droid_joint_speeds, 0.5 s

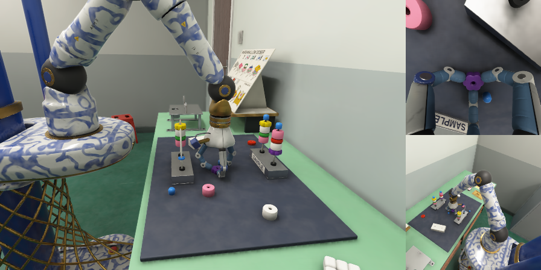R joints 29 42 17 107 -20 35 -92, 496 -122 13, 0 0 -100, -4 100 0, 32, tips 0 -24 132, 21 12 132, -21 12 131. Torso joints 506. Base. Camera 361 -712 353, 14 93 -35, 99 -14 2

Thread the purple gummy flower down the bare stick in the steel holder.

[0.16, -0.28, 0.18, 0.04, 0.06, 0.26, -0.29, 0.88, 0.000, 0.000, 0.000, 0.000, 0.000, 0.000, 0.000, 0.000, 0.000, 0.000, 0.000, 0.000, 0.000]
